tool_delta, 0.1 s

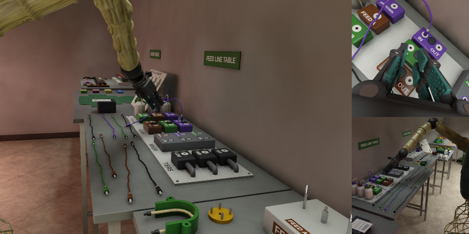R -79 238 1323, 44 73 52, 76 1 -65, 21. Camera 378, 1 22 98, 100 -4 0

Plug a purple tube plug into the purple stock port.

R484476480494481506500
